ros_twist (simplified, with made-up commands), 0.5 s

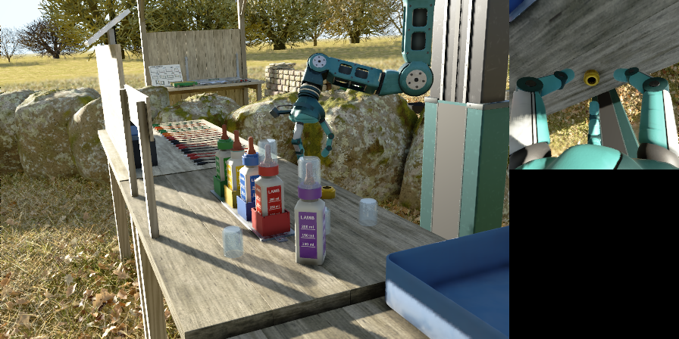R 347 -104 933, -3 -3 -100, -84 -54 4, 69, tips 0 -43 152, 37 21 152, -37 22 153. Base. Camera 967 1092 1250, -34 -90 -26, -93 37 -5

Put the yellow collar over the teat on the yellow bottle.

twist: {linear: {x: -0.081, y: 0.047, z: -0.144}, angular: {x: 0.04, y: -0.05, z: 0.47}}
gripper: {position: 0.069}
thumb: {thumb_x: 0.000, thumb_y: 0.000, thumb_z: 0.000}
index: {index_x: 0.000, index_y: 0.000, index_z: 0.000}
middle: {middle_x: 0.000, middle_y: 0.000, middle_z: 0.000}
cmd_vel: {linear: {x: 0.000, y: 0.000}, angular: {z: 0.000}}
